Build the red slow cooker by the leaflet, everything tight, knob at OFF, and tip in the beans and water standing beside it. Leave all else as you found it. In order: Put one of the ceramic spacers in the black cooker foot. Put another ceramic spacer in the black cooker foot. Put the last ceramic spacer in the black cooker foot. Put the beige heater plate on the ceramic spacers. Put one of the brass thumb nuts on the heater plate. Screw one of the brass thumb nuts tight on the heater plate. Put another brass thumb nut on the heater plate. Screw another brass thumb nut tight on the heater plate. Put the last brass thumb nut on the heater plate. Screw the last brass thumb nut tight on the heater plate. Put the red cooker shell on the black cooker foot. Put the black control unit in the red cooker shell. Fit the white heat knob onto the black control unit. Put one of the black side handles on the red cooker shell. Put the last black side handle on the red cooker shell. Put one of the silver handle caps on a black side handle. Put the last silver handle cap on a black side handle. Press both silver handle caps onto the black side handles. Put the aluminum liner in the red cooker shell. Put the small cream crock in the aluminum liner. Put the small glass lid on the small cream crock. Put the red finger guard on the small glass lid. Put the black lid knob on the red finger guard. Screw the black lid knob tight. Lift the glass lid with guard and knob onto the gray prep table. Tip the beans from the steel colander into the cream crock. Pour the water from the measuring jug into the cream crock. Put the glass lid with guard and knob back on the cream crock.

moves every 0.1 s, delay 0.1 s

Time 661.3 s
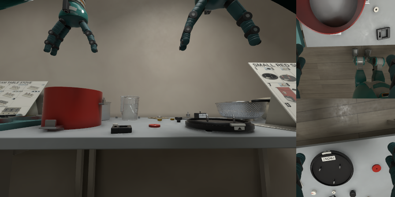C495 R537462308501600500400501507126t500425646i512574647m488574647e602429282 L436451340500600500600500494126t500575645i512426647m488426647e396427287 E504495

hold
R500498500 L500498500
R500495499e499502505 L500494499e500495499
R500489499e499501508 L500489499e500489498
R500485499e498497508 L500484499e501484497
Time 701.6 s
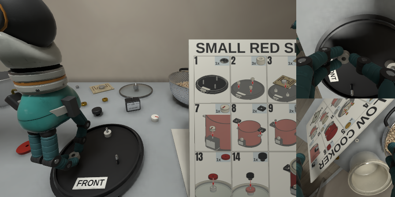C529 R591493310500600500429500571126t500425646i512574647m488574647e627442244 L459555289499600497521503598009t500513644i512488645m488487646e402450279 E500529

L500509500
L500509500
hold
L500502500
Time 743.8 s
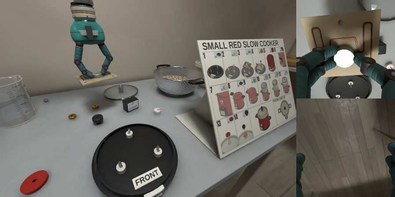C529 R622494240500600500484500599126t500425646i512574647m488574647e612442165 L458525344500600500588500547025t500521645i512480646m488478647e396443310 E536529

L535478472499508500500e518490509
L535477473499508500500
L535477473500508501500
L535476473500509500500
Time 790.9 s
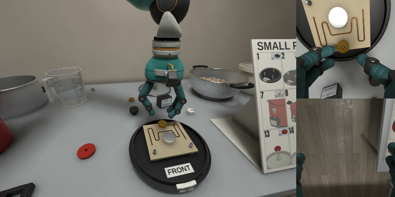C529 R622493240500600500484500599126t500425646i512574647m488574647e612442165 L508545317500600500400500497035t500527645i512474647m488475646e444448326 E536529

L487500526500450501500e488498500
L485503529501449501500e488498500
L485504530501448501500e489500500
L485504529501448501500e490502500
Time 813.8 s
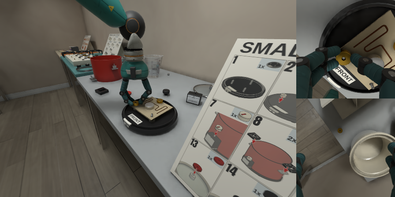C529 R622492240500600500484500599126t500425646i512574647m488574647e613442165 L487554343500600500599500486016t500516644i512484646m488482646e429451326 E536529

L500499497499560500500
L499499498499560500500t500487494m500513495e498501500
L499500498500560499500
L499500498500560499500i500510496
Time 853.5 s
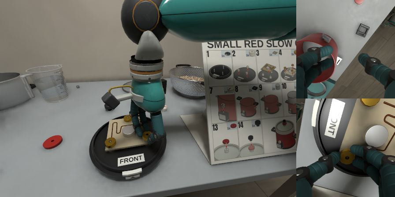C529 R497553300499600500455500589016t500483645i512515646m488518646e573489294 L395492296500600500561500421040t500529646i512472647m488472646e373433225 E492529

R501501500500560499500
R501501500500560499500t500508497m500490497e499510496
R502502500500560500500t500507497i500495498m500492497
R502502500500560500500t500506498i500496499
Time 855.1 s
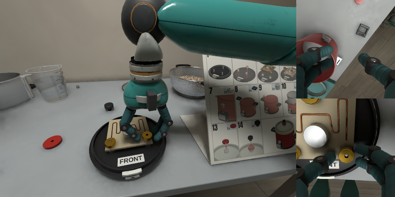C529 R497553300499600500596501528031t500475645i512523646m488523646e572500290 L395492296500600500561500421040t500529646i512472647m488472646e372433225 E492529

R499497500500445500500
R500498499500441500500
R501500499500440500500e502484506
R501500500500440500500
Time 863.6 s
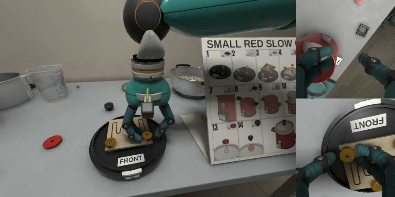C529 R498552301500600500403500474030t500476645i512524646m488523646e572483296 L395492296500600500561500421040t500529646i512472647m488472646e372433225 E492529

R499500501499440500500
R499500501500440500500e497489502
R498500501500440500500
R499500500500441500500
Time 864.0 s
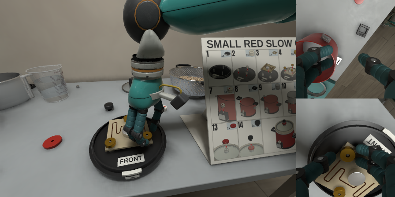C529 R498552301500600500449500414030t500476645i512524646m488523646e572480296 L395492296500600500561500421040t500529646i512472647m488472646e372433225 E492529

R499500500500440500500
R499500500500440500500
R499501500500440500500
R498503499500441500500t500505500i500496500m500496500
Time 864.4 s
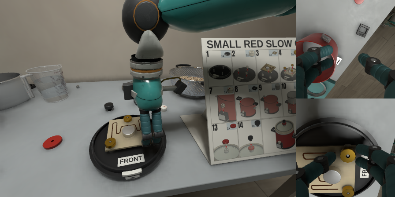C529 R497553301500600500544500410030t500476645i512524646m488523646e570477297 L395492296500600500561500421040t500529646i512472647m488472646e372433225 E492529

R498502499500441500500e497493501
R499501499500445500500t500505500i500496500m500496500
R500500499500466500500t500503500i500496500m500496500
Rt500501500i500499500m500500501
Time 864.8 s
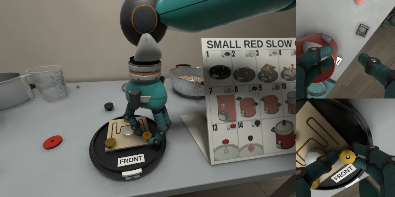C529 R497553301500600500593500463022t500481645i512520646m488520646e569475297 L395492296500600500561500421040t500529646i512472647m488472646e373433225 E492529

Rt500507497i500495498m500495498
R500500501500500500500t500515493i500489496m500489496
Rt500512495i500491497m500491497
Rt500512495i500491497m500490497
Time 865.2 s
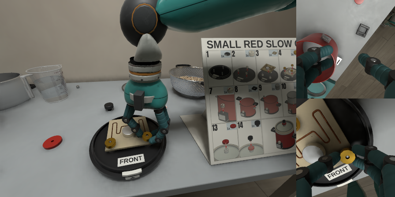C529 R497554301500600500596500473015t500485644i512517645m488518646e569475297 L395492296500600500561500421040t500529646i512472647m488472646e373433225 E492529

Rt500513495i500491497m500489496
Rt500515494i500489497m500488496
R501499501m500487496
hold
Ri500489496
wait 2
R501499501500524500500t500512495i500492497m500491496
R502499501500549500500t500511496i500493498m500491497
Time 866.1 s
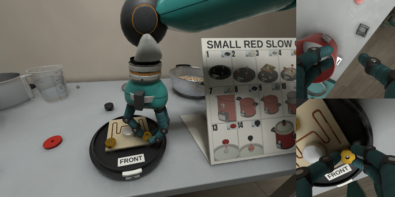C529 R497554301500600500595500470014t500485644i512516646m488517646e569475297 L395492296500600500561500421040t500529646i512472647m488472646e373433225 E492529

R502499501500559500500m500492497e503503500
R502499500500559500500t500511496i500494498
R502499500500559500500t500510496m500493497
R502499500500560500500t500509497i500495498m500493498
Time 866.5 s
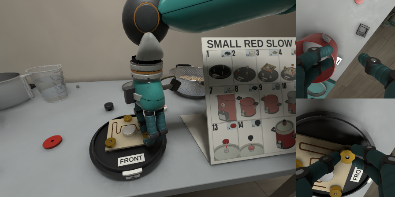C529 R497553301500600500540500408015t500484645i512516646m488517646e571477297 L395492296500600500561500421040t500529646i512472647m488472646e372433225 E492529

R502499500500560500500t500508497m500494498
R502499499500559500500
R501499499500560500500t500507497i500496498e502504499
R501500499500559500500m500494498
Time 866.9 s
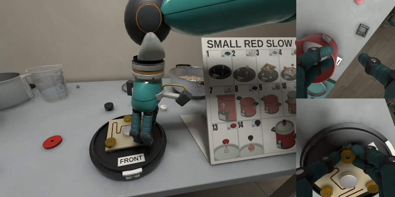C529 R498553301499600500455500411016t500484645i512517646m488518646e572480296 L395492296500600500561500421040t500529646i512472647m488472646e372433225 E492529

R501499499500559500500t500506498
R501499498500560500500t500507498i500495499
R500499498500560500500t500508497i500493498m500492497
R500500499500560500500e500507498
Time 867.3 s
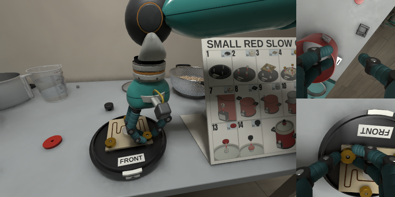C529 R498553301499600500403499477016t500485645i512517646m488518646e573483296 L395492296500600500561500421040t500529646i512472647m488472646e372433225 E492529

R500500499500560500500
R500499499500559500500i500494498m500493498
R500500499500559500500t500507497
R499500499500560500500
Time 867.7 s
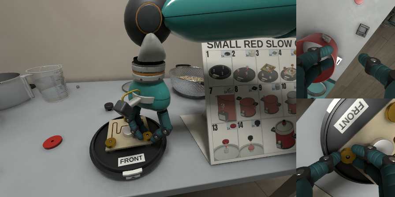C529 R498553300499600500420500560015t500485645i512517646m488518646e573487295 L395492296500600500561500421040t500529646i512472647m488472646e373433225 E492529

R499499499500560500500t500506498i500495499e499508498
R500500500500559500500m500494499
R500500500500560500500
R500500500500560499500t500506498m500495499
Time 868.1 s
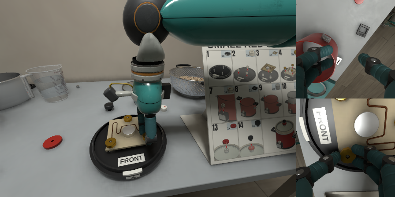C529 R497553300499600500495500600016t500484645i512517646m488517647e573492293 L395492296500600500561500421040t500529646i512472647m488472646e373433225 E492529

R500500500500560499500t500505499i500497499m500496499
R500500500500559500500t500503499i500498499m500497499e499511496
R500500500500559500500t500503499i500499499m500499499
R501500500500556499500t500502499
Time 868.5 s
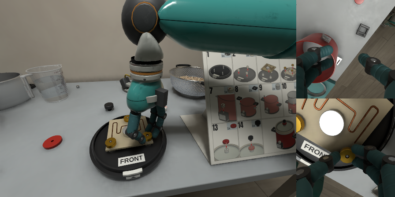C529 R497553300499600500574501568017t500483646i512517646m488517647e572497291 L395492296500600500561500421040t500529646i512472647m488472646e373433225 E492529

R501500500500538499500t500501500i500499500m500499500
R501501499500517500500t500500499i500501500m500501500
Rt500499500i500502501m500503501
Rt500497499i500504500m500504500
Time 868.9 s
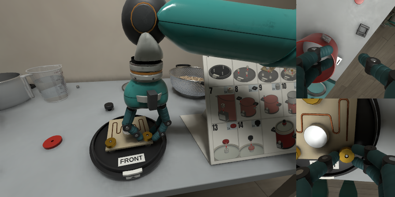C529 R497553301499600500596501527019t500482646i512518646m488518647e572501290 L395492296500600500561500421040t500529646i512472647m488472646e373433225 E492529

R500500499t500496500i500505500m500505500
Rt500493500i500506500m500504500
Rt500495500i500503500m500503500
Rt500498500
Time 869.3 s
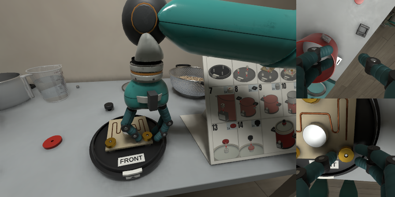C529 R497553300499600500596501528029t500476646i512523647m488522647e572502290 L395492296500600500561500421040t500529646i512472647m488472646e372433225 E492529

R499500500
hold
hold
hold
R500498500500476500500
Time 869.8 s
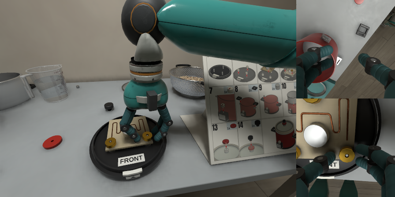C529 R497553300499600500596501528031t500475646i512524646m488523647e572502290 L395492296500600500561500421040t500529646i512472647m488472646e372433225 E492529

R500497500500451500500
R500498500500441500500e501482507
R500499500500441500500
R501499500500441500500
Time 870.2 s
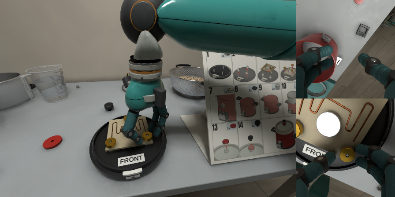C529 R497553300500600500566500575031t500475646i512524646m488524647e572497292 L395492296500600500561500421040t500529646i512472647m488472646e372433225 E492529

R501500500499440500500
R501500500499440501500
R502500501500440501500e503486504
R502500501500440500500
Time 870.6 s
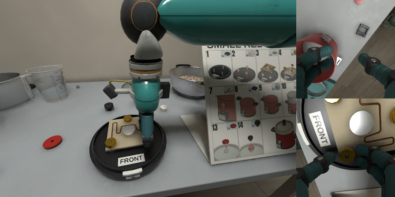C529 R497552300500600500485500599031t500475646i512524646m488524647e572492293 L395492296500600500561500421040t500529646i512472647m488472646e372433225 E492529

R501499501500440500500
R501500501500441500500
R500500501500441500500
R500500501499440500500
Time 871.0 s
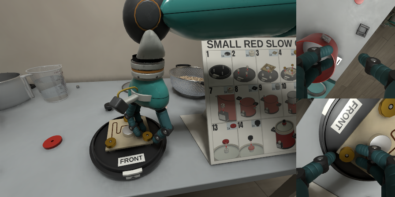C529 R498552300500600500409500542031t500475646i512524646m488524647e573486295 L395492296500600500561500421040t500529646i512472647m488472646e372433225 E492529

R500499502499440500500
R500500502500440500500e499488503
R500500501500441500500
R499500501500441500500
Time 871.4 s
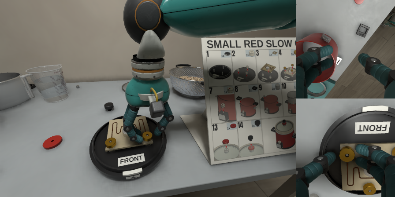C529 R498552301500600500406500466031t500475646i512524646m488524647e572483296 L395492296500600500561500421040t500529646i512472647m488472646e372433225 E492529

R499500501500440501500
R499500501500440500500
R499500500500440500500
R498499500500441500500e496491502
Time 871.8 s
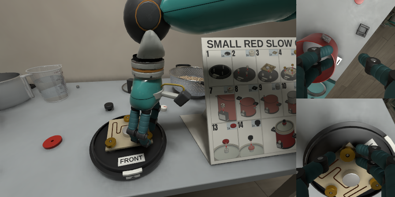C529 R497552302500600500477500403031t500475646i512524646m488524647e571479297 L395492296500600500561500421040t500529646i512472647m488472646e372433225 E492529

R498500500500440500500
R499501500500440500500
R499503499500440500500t500504500i500496500m500495500
R499502499500440500500t500505500i500495500
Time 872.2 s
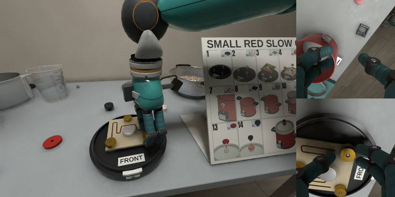C529 R497553301500600500551500414031t500475646i512524646m488524647e570477297 L395492296500600500561500421040t500529646i512472647m488472646e372433225 E492529

R499501499500444500500t500505500m500495500
R500500499500465500500t500504500i500495500m500496500e498494500
R500500500500487500500t500506498i500496499m500495498
Rt500514494i500490496m500489496
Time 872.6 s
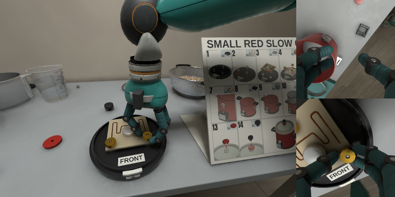C529 R497553301500600500596500472020t500481645i512518647m488518647e569475297 L395492296500600500561500421040t500529646i512472647m488472646e373433225 E492529

Rt500514493i500489495m500487495
R500500501500504500500t500506497i500495498m500494498
R500499501500524500500t500507497i500494498m500492497
R501499501500547500500t500511496i500491497m500489496
